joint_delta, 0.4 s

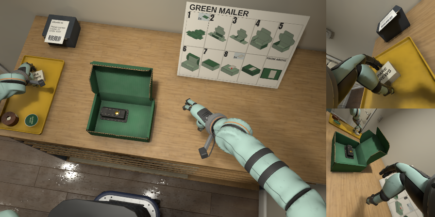R joints 123 93 -130 120 112 -19 -1, 474 -261 189, 13 12 -99, 75 64 17, 68, tips 12 -1 105, 18 80 105, 4 79 105. L joints 75 66 -92 82 57 -55 105, 614 391 21, 9 5 -99, -88 -46 -10, 61, tips 13 -2 105, 18 -76 105, 3 -76 105. Torso joints 259. Base. Camera 214 -200 950, 34 5 -94, 14 -99 0

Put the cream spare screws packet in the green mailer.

R500500500500500500500499t500501500i500500500m500500500 L500500500500500500500486t500493500i500509500m500508500
